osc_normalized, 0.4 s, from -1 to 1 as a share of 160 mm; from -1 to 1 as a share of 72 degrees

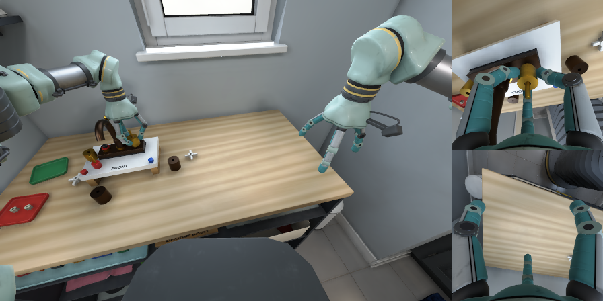R 439 -282 202, 0 0 -100, 0 100 0, 142, tips 0 -82 147, 71 41 147, -71 41 147. L 590 343 119, -12 -1 -99, 44 -90 -4, 32, tips 0 24 146, 21 -12 146, -21 -12 146. Base. Camera 109 -1 510, 72 -1 -69, -1 -100 0

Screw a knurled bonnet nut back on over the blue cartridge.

[0.000, 0.000, 0.000, 0.000, 0.000, 0.000, -1.00, 0.000, 0.000, 0.000, 0.000, 0.000, 0.000, 0.000, 0.000, 0.000, 0.001, 0.002, 0.001, -0.054, -0.008, -0.470, 0.79, 0.000, -0.020, -0.008, -0.027, 0.015, -0.008, 0.025, 0.016, -0.013, 0.000, 0.000, 0.000]
